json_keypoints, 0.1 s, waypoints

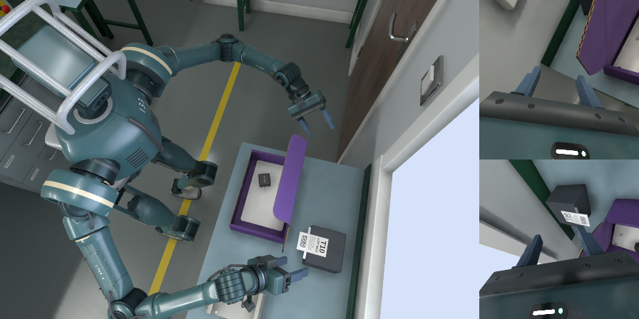R 626 -224 176, 67 44 -60, -73 25 -63, 66. L 629 217 178, 67 -46 -59, -73 -25 -64, 67. Base. Camera 551 -303 1024, -16 38 -91, 96 27 -6
{"right": {"points": [545.2, -277.2, 247.6, 657.1, -235.2, 203.3, 594.0, -213.5, 148.5]}, "left": {"points": [548.8, 271.5, 248.2, 597.4, 206.0, 150.0, 660.7, 227.7, 205.3]}, "base": [0.0, 0.0, 0.000]}

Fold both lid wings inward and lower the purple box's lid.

{"right": {"points": [524.3, -250.5, 231.2, 642.7, -228.4, 189.2, 585.3, -195.6, 133.6]}, "left": {"points": [528.3, 247.3, 232.6, 588.8, 190.2, 135.8, 646.6, 222.7, 191.7]}, "base": [0.1, 0.0, 0.000]}
